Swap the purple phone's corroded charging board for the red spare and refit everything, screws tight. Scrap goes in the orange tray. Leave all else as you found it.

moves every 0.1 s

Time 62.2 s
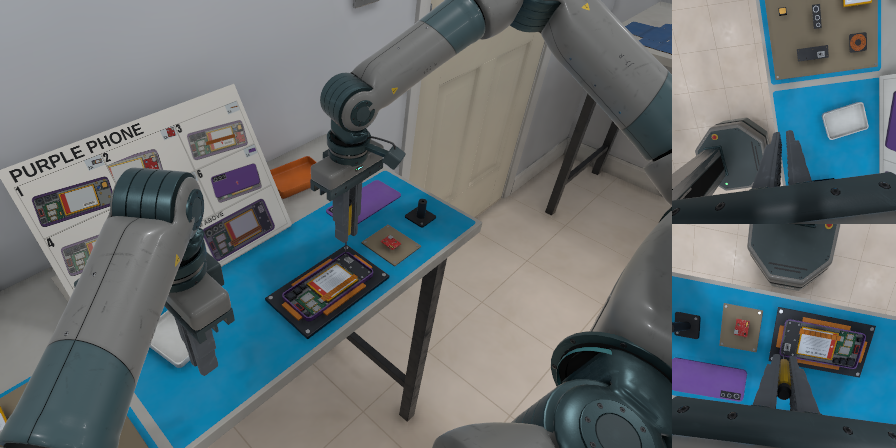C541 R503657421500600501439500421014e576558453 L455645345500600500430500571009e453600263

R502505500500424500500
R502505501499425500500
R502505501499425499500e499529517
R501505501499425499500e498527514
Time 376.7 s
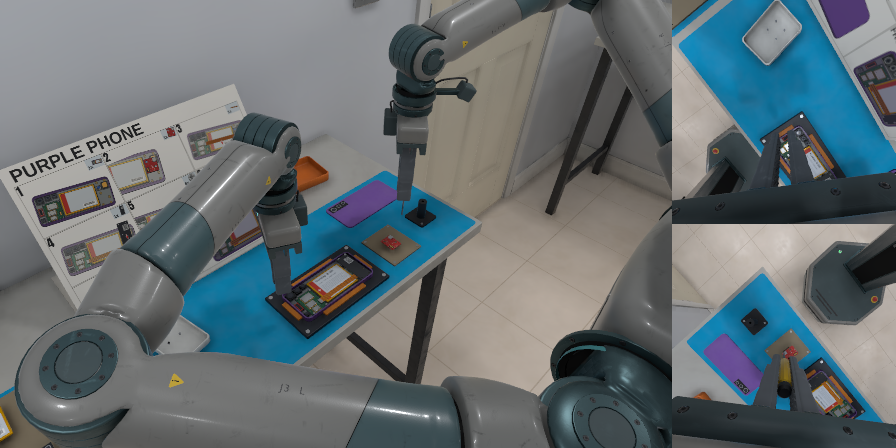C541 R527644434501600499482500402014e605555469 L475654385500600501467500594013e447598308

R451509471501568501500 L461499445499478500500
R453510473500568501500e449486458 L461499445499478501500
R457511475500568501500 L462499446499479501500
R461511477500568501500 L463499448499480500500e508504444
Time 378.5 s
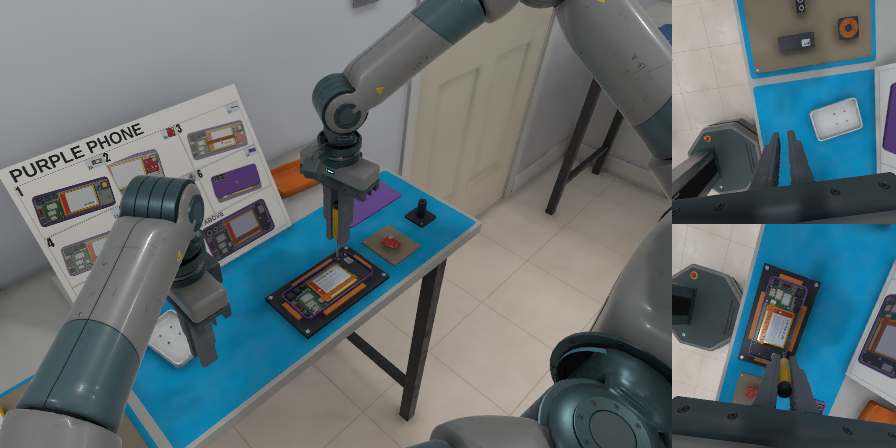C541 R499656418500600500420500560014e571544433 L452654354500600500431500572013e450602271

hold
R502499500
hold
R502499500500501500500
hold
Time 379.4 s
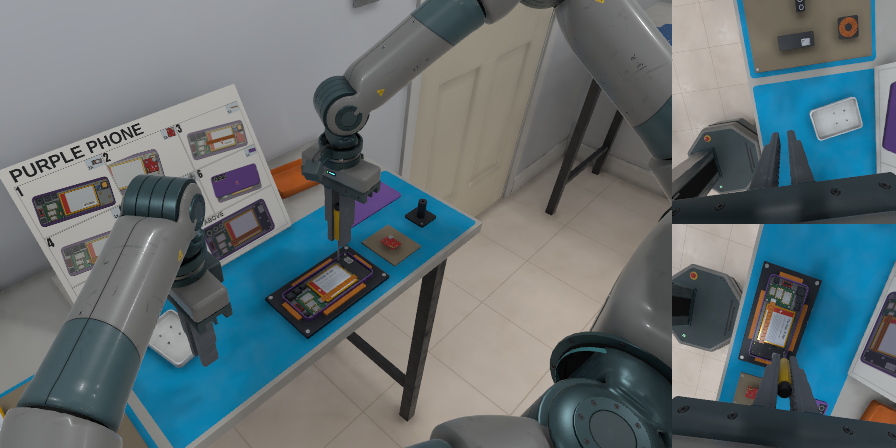C541 R500657418500600500420500560014e571544433 L452654354500600500431500572013e450602271

R501504500500473500500
R500504500500449500500
R500504500499433500500
R500504500499427500500
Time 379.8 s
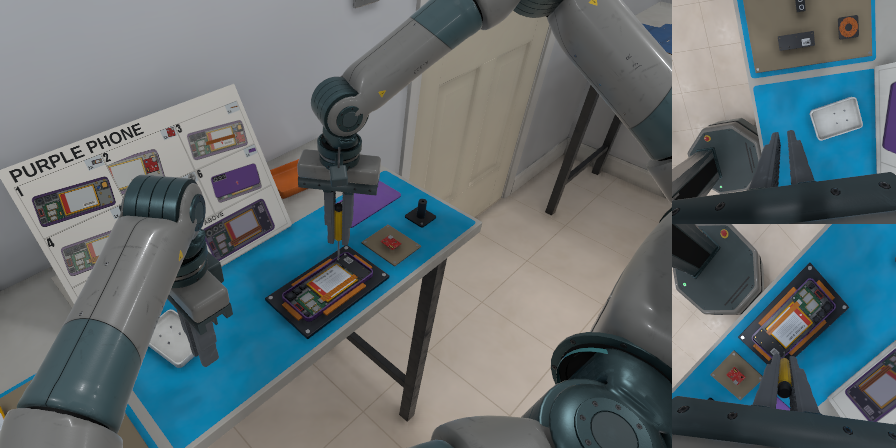C541 R500657418500600501400500506014e572549439 L452654354500600500431500572013e450602271

R501504500499426500500
R501503499499425500500e499529526
R501503500500424500500
R501503499500424500500
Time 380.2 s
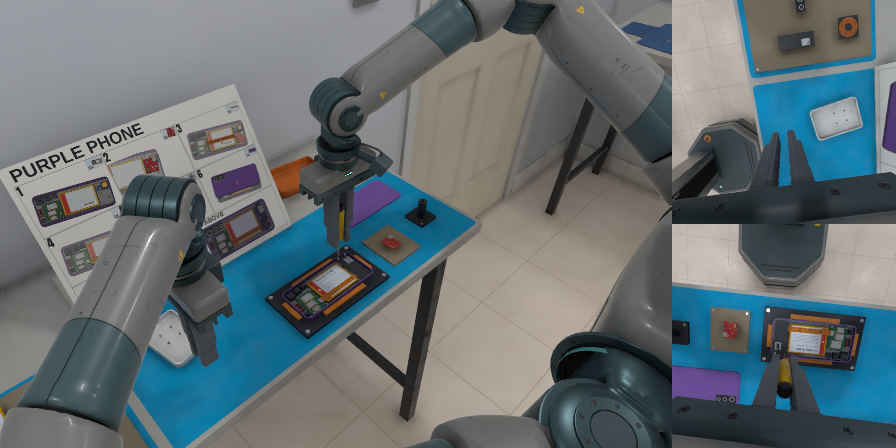C541 R500658418501600500433501426014e572558448 L452654354500600500431500572013e450602271

R500502500500425501500
R501502499499425501500
R501502499499425501500e499526517
R501502499499424500500
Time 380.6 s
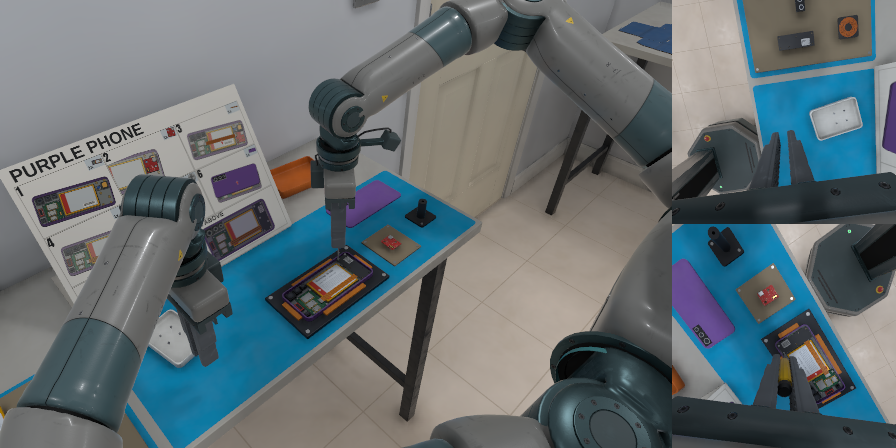C541 R499658418500600501515501401015e572566455 L452654354500600500431500572013e450602271

R501502499499425500500
R501502499499425500500e498525512
R502502499498425500500
R503502499499425500500
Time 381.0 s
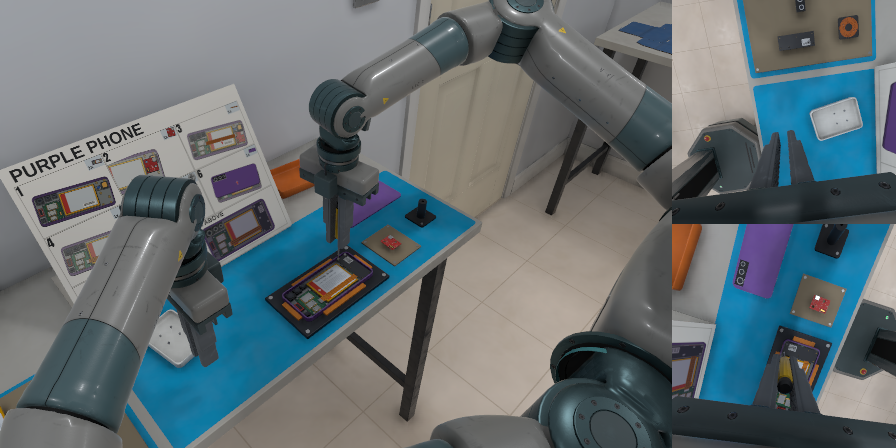C541 R499658417500600500586500450015e572573459 L452654354500600500431500572013e450602271

R503502499499425500500
R502501500500426500500e497521507
R502501500500428499500
R502501500500429499500
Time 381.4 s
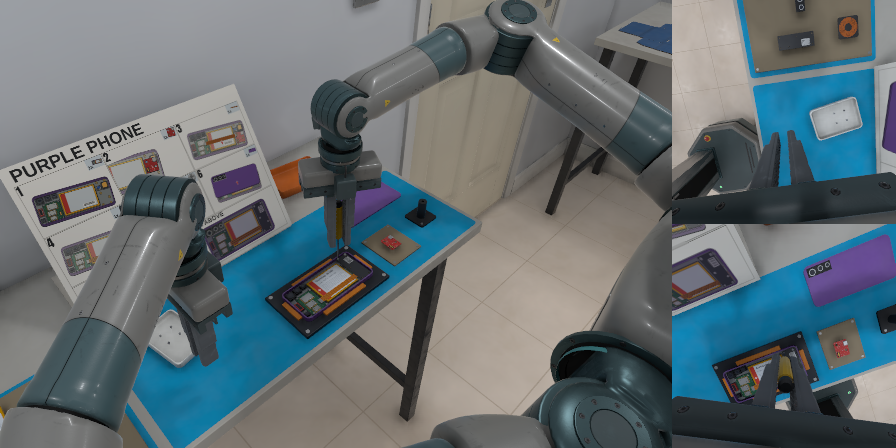C541 R500658417500600500594500534015e572580462 L452654354500600500431500572013e450602271

R502501500500428499500e497517504
R502501501500428500500
R502501501500428500500
R502501500500429500500e498515503
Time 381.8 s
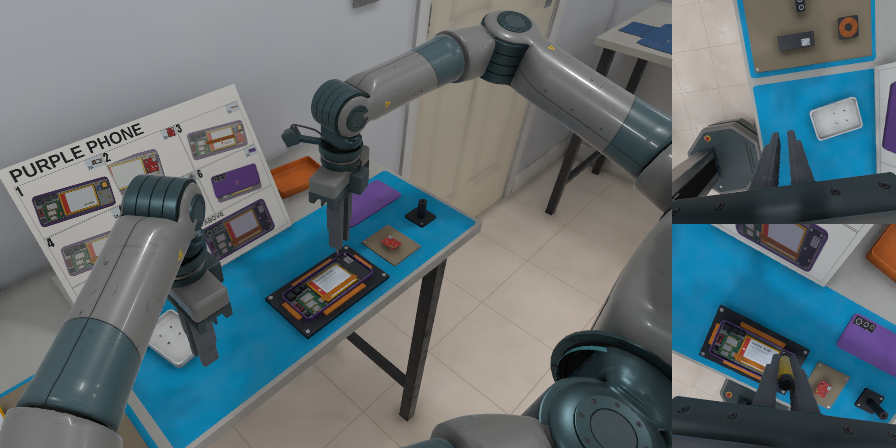C541 R500658418500600500536500593015e572585464 L452654354500600500431500572013e450602271

R502501500500445500500
R501501500500468500500
hold
hold
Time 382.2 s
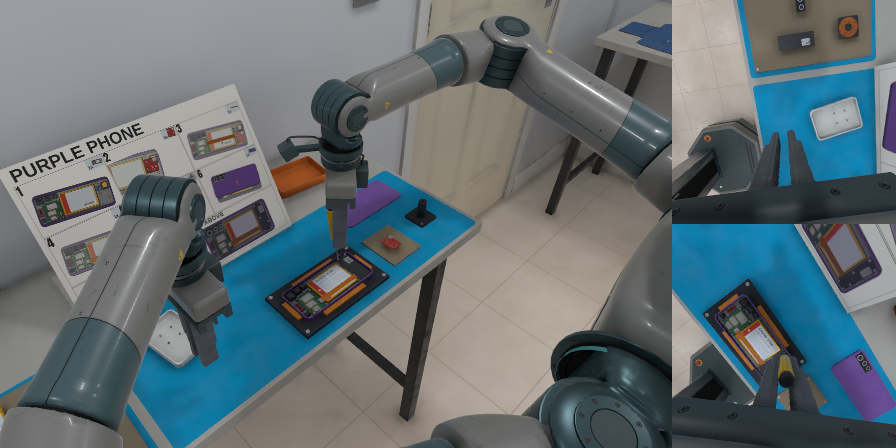C541 R500658418500600500499500600014e572588464 L452654354500600500431500572013e450602271

hold
R501499499500501500500
R501498499500503500500
R501498499499505500500
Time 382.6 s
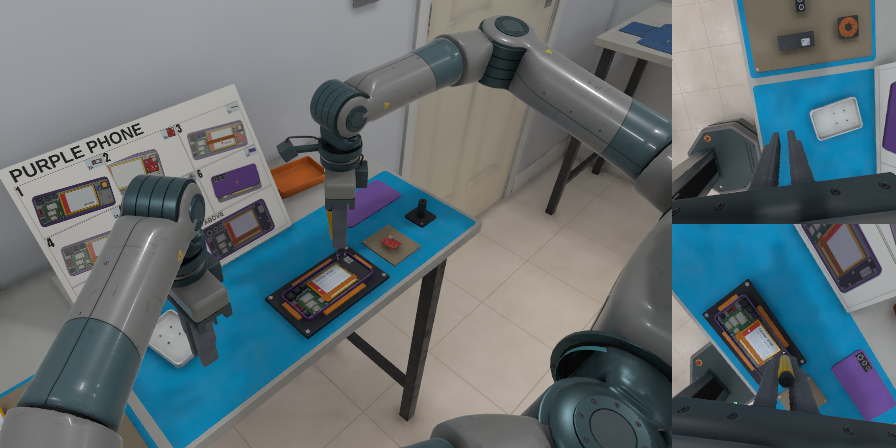C541 R500658418500600501501499600014e571587464 L452654354500600500431500572013e450602271

R501498499499505500500
R501497499499506501500
R501497499500506501500
R501494499
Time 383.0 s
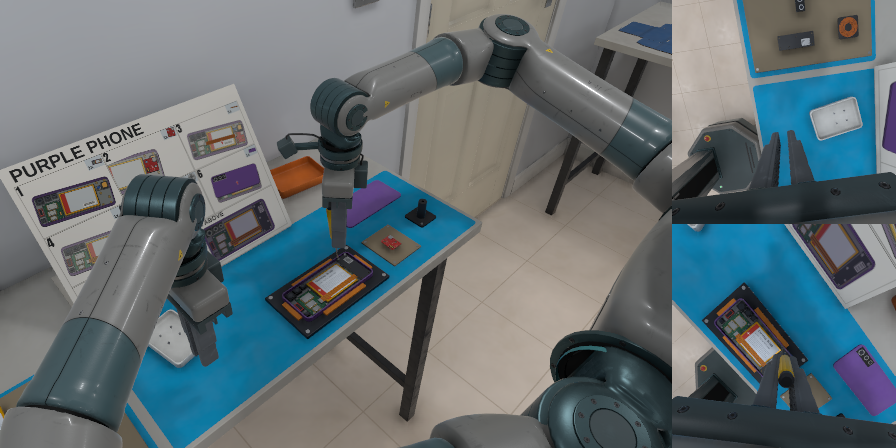C541 R500657417500600500508500600014e572587464 L452654354500600500431500572013e450602271

R502493500500502500500
R502493500
hold
R501498501
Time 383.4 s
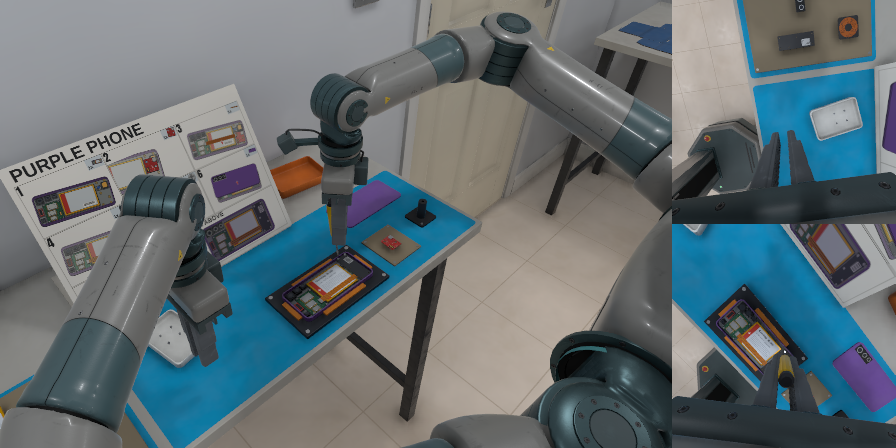C541 R500656417500600500509500600014e572586464 L452654354500600500431500572013e450602271

hold
hold
R502500500500525500500
R501500500500549500500e499491496
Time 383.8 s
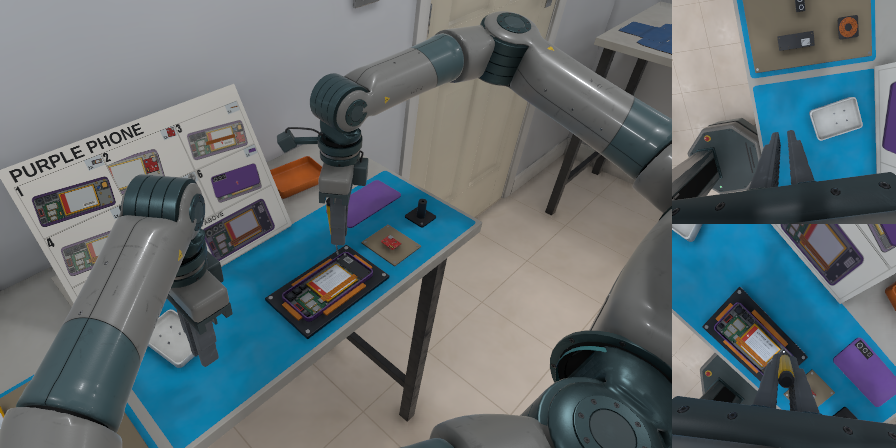C541 R500656418500600500524500597014e572586464 L452654354500600500431500572013e450602271

R501500499500567500500
R501499499500571500500
R501499499500572500500
R501499500500572501500e500485494
